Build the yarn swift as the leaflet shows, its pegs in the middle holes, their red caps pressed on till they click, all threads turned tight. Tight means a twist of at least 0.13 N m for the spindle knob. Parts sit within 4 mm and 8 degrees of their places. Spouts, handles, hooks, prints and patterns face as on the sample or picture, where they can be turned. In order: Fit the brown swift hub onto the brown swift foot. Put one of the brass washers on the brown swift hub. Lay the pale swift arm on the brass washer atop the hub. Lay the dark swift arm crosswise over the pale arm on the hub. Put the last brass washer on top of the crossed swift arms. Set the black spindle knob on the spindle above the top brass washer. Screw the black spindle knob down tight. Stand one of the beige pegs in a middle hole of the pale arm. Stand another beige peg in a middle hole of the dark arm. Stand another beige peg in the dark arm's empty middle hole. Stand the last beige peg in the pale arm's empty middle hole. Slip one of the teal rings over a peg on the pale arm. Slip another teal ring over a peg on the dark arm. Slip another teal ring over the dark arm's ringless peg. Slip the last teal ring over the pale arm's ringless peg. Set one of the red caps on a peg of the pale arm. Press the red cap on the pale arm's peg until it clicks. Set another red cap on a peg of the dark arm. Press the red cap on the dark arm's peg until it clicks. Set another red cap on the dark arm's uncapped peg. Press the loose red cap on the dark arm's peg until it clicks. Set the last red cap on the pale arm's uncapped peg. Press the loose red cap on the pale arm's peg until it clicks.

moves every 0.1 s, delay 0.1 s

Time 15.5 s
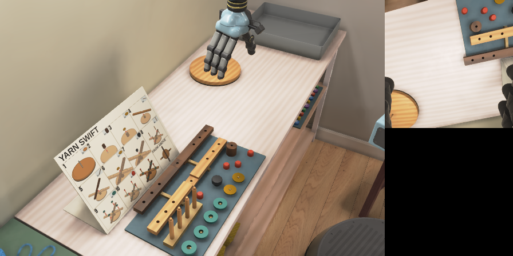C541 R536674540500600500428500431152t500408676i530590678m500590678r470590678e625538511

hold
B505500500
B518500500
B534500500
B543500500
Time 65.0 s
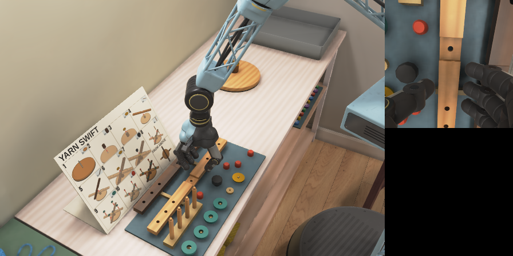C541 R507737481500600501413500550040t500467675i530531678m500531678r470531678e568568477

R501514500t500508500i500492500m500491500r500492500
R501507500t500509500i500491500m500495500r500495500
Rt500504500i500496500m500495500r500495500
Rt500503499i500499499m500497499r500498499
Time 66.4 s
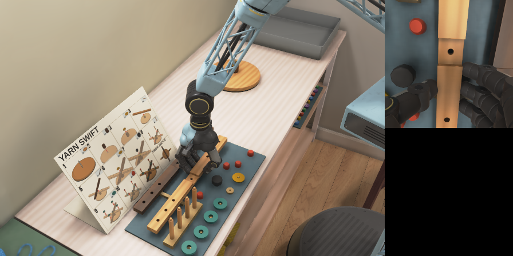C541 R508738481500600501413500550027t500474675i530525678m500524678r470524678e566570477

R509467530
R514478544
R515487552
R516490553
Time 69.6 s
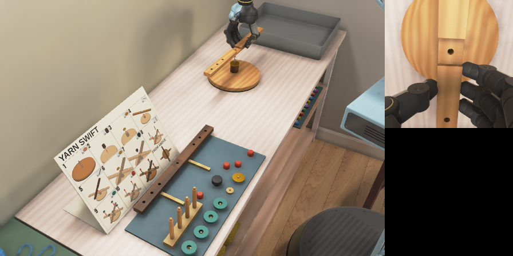C541 R555715640501600500417500556027t500474675i530525678m500524678r470524678e603570567

hold
hold
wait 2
R501499500499500500500
hold
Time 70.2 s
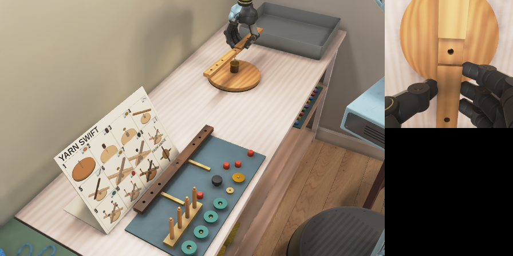C541 R554715640501600501417500556027t500474675i530525678m500524678r470524678e603570567

R500500500
hold
hold
R501503499500501501500
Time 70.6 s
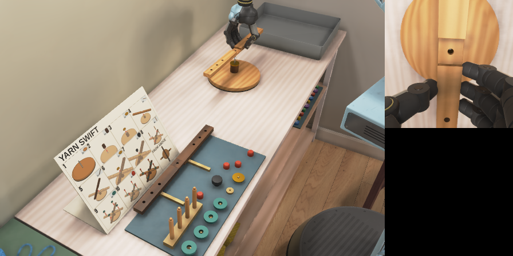C541 R554715640501600500417501556027t500474675i530525678m500524678r470524678e603570567

R501507499500501502500
R501510499500500502500
R501510499500500502500
R501508499
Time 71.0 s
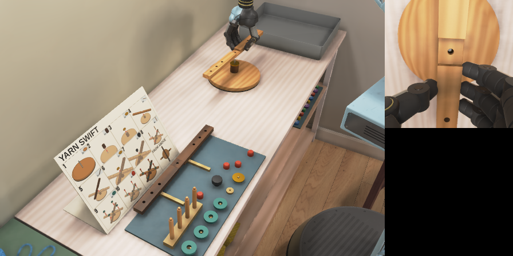C541 R555718640499600501417499556027t500474675i530525678m500524678r470524678e603571568

R500506500
R500504500
hold
hold
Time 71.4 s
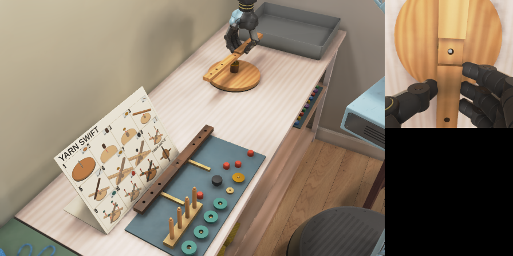C541 R555721640498600501418498557027t500474675i530525678m500524678r470524678e603572569

hold
hold
R500503500
R500507500
R500512500
